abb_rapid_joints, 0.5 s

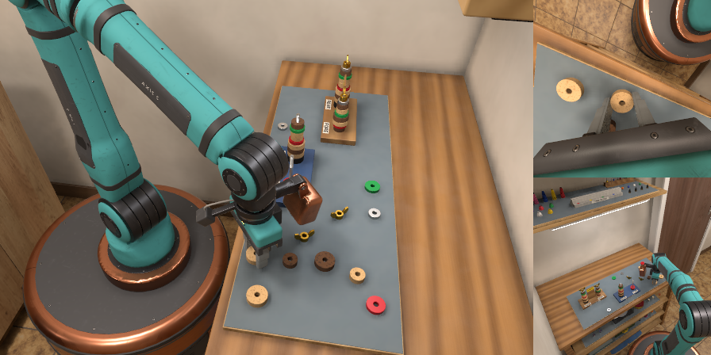R joints 33 -13 127 0 67 -68, 421 -233 29, 0 0 -100, -57 82 0, 36. Camera 496 -712 712, -8 70 -71, 99 12 0
MoveAbsJ [32.9,-13.5,126.7,0.0,66.6,-67.9], vmax, fine, tool0;
g_MoveTo 35.6;

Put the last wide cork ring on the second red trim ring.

MoveAbsJ [21.0,-17.1,121.2,0.0,75.8,-56.0], vmax, fine, tool0;
g_MoveTo 25.7;
